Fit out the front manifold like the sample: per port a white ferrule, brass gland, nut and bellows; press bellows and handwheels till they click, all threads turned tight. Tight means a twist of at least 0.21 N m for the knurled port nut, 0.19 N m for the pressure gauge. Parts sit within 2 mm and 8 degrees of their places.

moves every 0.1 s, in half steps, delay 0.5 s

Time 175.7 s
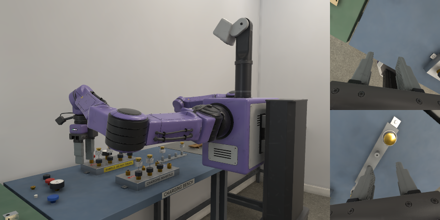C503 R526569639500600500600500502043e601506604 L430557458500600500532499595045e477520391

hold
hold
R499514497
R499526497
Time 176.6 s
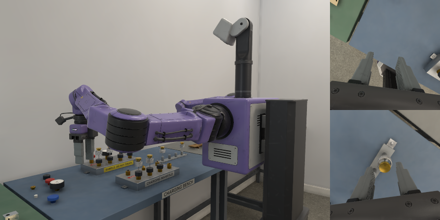C503 R529575648500600500600500503043e599510604 L430557458500600500532499595045e477520391

hold
hold
hold
R500500500500500500460
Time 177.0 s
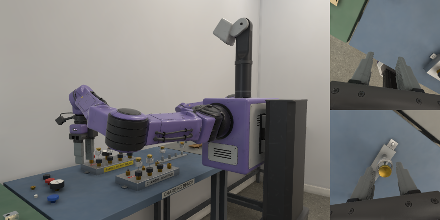C503 R529579647500600500600500503043e600511604 L430557458500600500532500595045e477520391

R500500500500500500460
R500500500500500500474
hold
hold
hold
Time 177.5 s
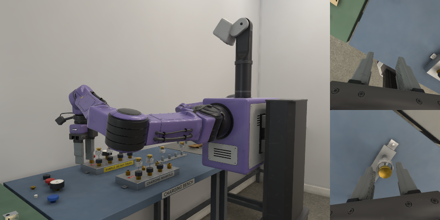C503 R529579647500600500600500503043e600511604 L430557458500600500532500595045e477520391

R501472498
R501442498
R499404497
R498386489
R488390459
R479412425
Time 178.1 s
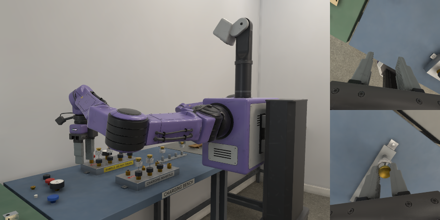C503 R529579647500600500600500503023e599511604 L430557458500600500532500595045e477520391

R469448392
R464476375
R462492364
R460498363
